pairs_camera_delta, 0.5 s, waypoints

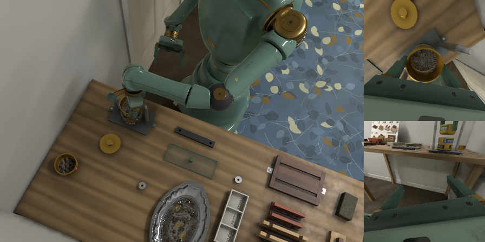R -64 -273 1541, -10 96 -27, -95 -17 -27, 110. L -199 -60 1284, -20 42 89, -31 -89 35, 83. Base. Camera 2083, 6 -39 -92

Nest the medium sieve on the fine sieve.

R: position x=+0 y=+0 z=-1 | L: position x=-1 y=+9 z=+16 grip=-10 | base forward=+0 left=+0 turn_left=+0.0
